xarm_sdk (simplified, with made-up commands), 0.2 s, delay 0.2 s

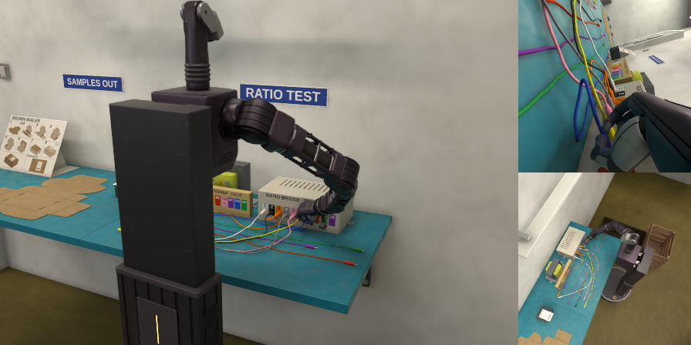R 538 -110 40, 53 23 -82, -7 97 23, 0, tips 16 30 90, 16 45 91, 6 37 53, -8 35 47, -18 34 43. Base. Camera -936 -717 724, 84 46 -30, 48 -88 0
arm.set_servo_cartesian([537.6, -109.8, 40.3, 164.1, 32.0, 175.5])
arm.set_gripper_position(0)
arm.move_thumb(16.4, 30.3, 90.3)
arm.move_index(16.1, 45.0, 91.4)
arm.move_middle(5.5, 37.4, 53.0)
arm.move_ring(-8.3, 35.1, 47.3)
arm.move_little(-18.2, 34.3, 43.3)
base.move(0.0, 0.0, 0.0)

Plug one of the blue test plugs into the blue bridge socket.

arm.set_servo_cartesian([541.8, -110.6, 40.9, 164.3, 32.1, 175.1])
arm.set_gripper_position(110)
arm.move_thumb(14.2, 22.7, 91.6)
arm.move_index(13.9, 56.0, 91.7)
arm.move_middle(5.5, 38.4, 59.4)
arm.move_ring(-8.3, 34.3, 54.3)
arm.move_little(-17.6, 33.2, 49.1)
base.move(-0.1, 0.0, 0.0)
